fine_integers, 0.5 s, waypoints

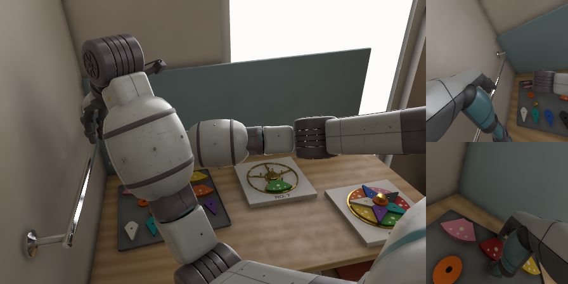R 886 -168 25, 1 -2 -100, 79 -62 2, 41, tips 21 16 153, 21 100 155, 8 54 93. L 723 70 361, 0 0 -100, -100 0 0, 119, tips 21 14 152, 30 -130 154, 6 -130 154. Base. Camera 104 377 723, 60 -63 -50, -74 -67 -5
88646,-16844,2550,28062,13681,46,4123,2124,1558,15300,2105,10022,15486,842,5420,9296,72258,7047,36106,-22213,22192,-16,11900,2141,1355,15193,2993,-12961,15359,582,-13012,15448,0,0,0

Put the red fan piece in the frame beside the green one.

88654,-16846,2529,28035,13739,68,3063,2122,2118,15303,2165,9238,15442,843,5426,9239,72282,7050,36066,-22241,22228,-35,11900,2135,1348,15195,2995,-12956,15361,582,-13007,15449,17,-9,-1
